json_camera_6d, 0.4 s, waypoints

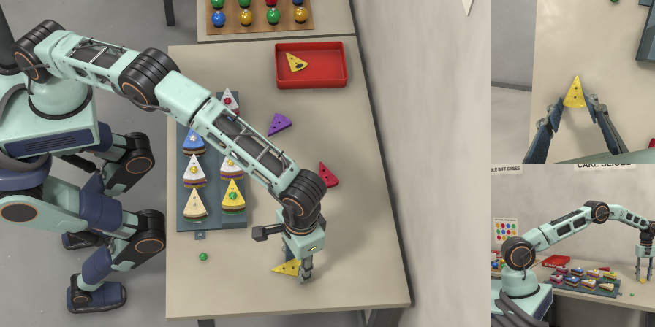R 108 216 1486, 2 58 82, -45 -72 52, 47. Base. Camera 1365, -2 -57 -82
{"arm": {"position": [0.108, 0.216, 1.486], "rotation": [-0.891, 0.380, -0.247, -0.453, -0.723, 0.521], "gripper": 0.047}, "base": [0.000, 0.000, 0.000]}

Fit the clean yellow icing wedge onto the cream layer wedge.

{"arm": {"position": [0.098, 0.176, 1.439], "rotation": [-0.890, 0.382, -0.249, -0.455, -0.720, 0.524], "gripper": 0.043}, "base": [0.000, 0.000, 0.000]}
